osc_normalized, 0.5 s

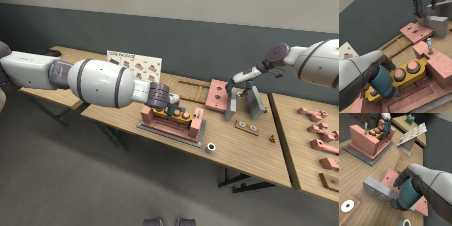R 740 -415 146, -5 -14 -99, 35 92 -15, 43, tips 21 26 153, 30 89 154, 6 90 154. L 611 -17 116, -1 -1 -100, -94 34 0, 54, tips 21 -22 153, 30 -96 155, 6 -97 154. Base. Head 0 51. Camera 209 0 616, 63 0 -78, 0 -100 0

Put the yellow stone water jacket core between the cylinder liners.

[0.000, 0.000, -0.069, 0.000, 0.000, 0.000, 0.28, 0.000, 0.000, 0.000, 0.000, 0.000, 0.000, 0.000, 0.000, 0.000, 0.000, 0.000, 0.003, 0.000, 0.000, 0.000, 0.34, -0.008, 0.113, 0.031, 0.007, -0.077, 0.020, 0.003, -0.046, 0.012, 0.000, 0.000, 0.000, 0.000, 0.000]
